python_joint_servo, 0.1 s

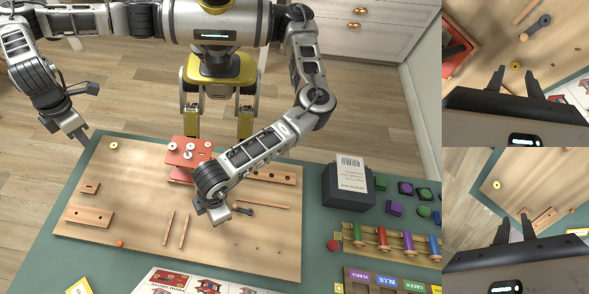R joints 117 67 -104 108 -77 97 -100, 402 -322 186, 0 0 -100, 64 77 0, 24. L joints 87 8 -91 61 88 -88 -7, 535 24 62, -1 0 -100, 87 50 -1, 43. Torso joints 344. Base. Camera 758 60 742, -53 -4 -84, -7 100 0
right.servo_j([2.036, 1.176, -1.809, 1.879, -1.346, 1.701, -1.746])
right.gripper.move(0.024)
left.servo_j([1.523, 0.135, -1.581, 1.061, 1.542, -1.535, -0.121])
left.gripper.move(0.043)
torso.move(0.344)
base.move(0.000, 0.000, 0.000)

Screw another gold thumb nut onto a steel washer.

right.servo_j([2.033, 1.177, -1.811, 1.881, -1.348, 1.697, -1.746])
left.servo_j([1.518, 0.139, -1.582, 1.070, 1.532, -1.526, -0.115])
